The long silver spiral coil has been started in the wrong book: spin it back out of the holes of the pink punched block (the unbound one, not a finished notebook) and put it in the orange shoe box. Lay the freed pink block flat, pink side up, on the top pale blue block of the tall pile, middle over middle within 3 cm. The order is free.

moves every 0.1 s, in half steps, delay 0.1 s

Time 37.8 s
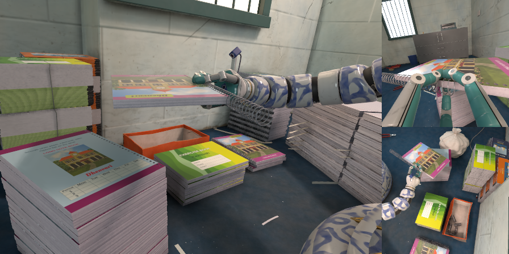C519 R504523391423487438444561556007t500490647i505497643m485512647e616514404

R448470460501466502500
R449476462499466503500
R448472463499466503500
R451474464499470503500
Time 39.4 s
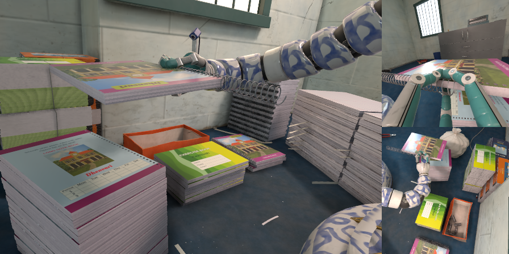C519 R488515378450487414427560533007t500490647i505497643m485512647e579501413

R501526497e492516498
R500528500e492520498
R500522500e501534502
Re506532498
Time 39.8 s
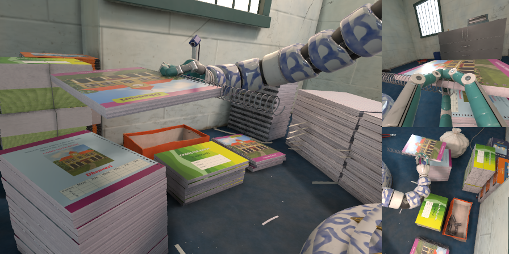C519 R489519378450486414427560532007t500490647i505497643m485512647e579503413

R499522498m528476479e503536501
R497534499
Re497532502
Re493508500
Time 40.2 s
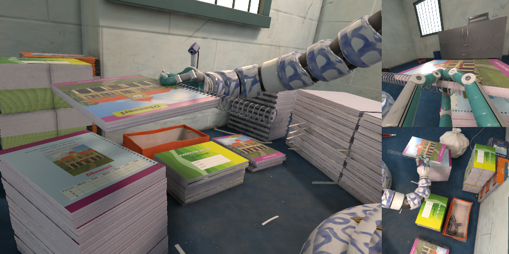C519 R489525378451487414427560532007t500490647i505497643m485512647e579509413

R499504498e506522501
R500524500
Re503536501
R500512500497500502500e503522501
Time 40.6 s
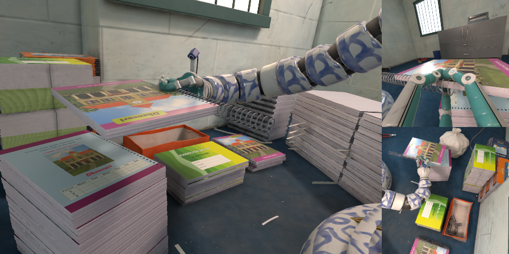C519 R488528378450486414427560532007t500490647i505497643m485512647e578512413

Re506518501
Re507518500
R501496497e511532495
R498514501e503524501
